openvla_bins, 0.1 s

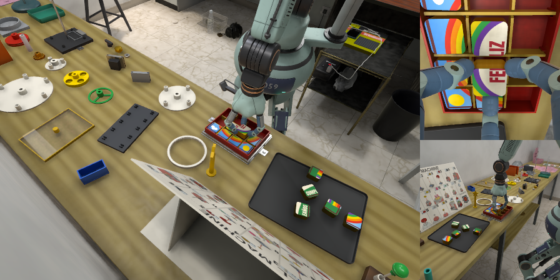R 103 -36 757, -4 63 78, 94 -25 25, 35, tips 0 -26 146, 22 12 146, -22 13 146. Base. Camera 609, 4 -63 -78

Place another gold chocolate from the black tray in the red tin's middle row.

128 129 129 128 128 128 38 128 128 128 128 128 128 127 128 128 128 128 128
